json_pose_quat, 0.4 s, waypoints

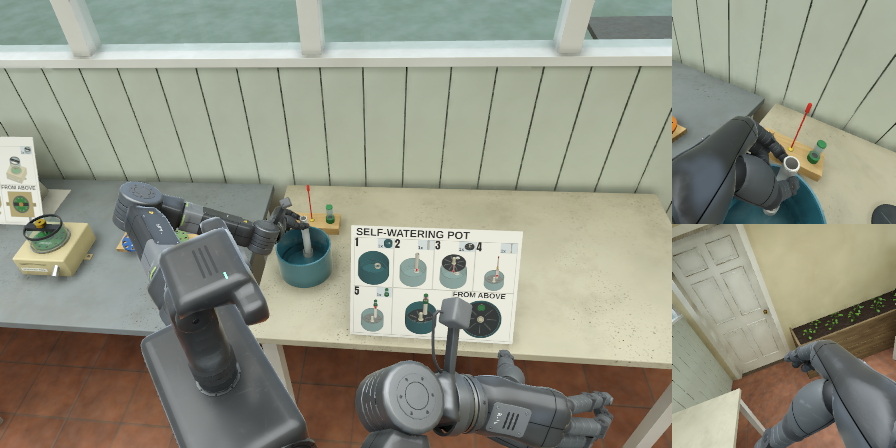R 321 -310 595, 78 26 -56, 36 -93 7, 96, tips 15 -12 123, 21 106 124, 4 106 125, -13 107 122, -28 104 102. L 401 548 147, 77 -1 -64, -1 -100 0, 9, tips 15 -30 124, 16 -62 126, 6 -45 64, -10 -42 57, -22 -41 52. Base. Camera -38 -465 1173, 35 64 -69, 85 -53 -6
{"right": {"position": [0.321, -0.310, 0.595], "rotation": [0.055, -0.866, -0.177, -0.464], "gripper": 0.096, "thumb": [0.015, -0.012, 0.123], "index": [0.021, 0.106, 0.124], "middle": [0.004, 0.106, 0.125], "ring": [-0.013, 0.107, 0.122], "little": [-0.028, 0.104, 0.102]}, "left": {"position": [0.401, 0.548, 0.147], "rotation": [0.002, 0.907, -0.002, 0.422], "gripper": 0.009, "thumb": [0.015, -0.030, 0.124], "index": [0.016, -0.062, 0.126], "middle": [0.006, -0.045, 0.064], "ring": [-0.010, -0.042, 0.057], "little": [-0.022, -0.041, 0.052]}, "base": [0.000, 0.000, 0.000]}

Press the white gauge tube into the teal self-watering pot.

{"right": {"position": [0.321, -0.311, 0.595]}, "left": {"position": [0.401, 0.548, 0.146], "rotation": [0.000, 0.907, 0.001, 0.422], "gripper": 0.000, "thumb": [0.016, -0.036, 0.123], "index": [0.016, -0.056, 0.124], "ring": [-0.010, -0.042, 0.058], "little": [-0.021, -0.040, 0.053]}}
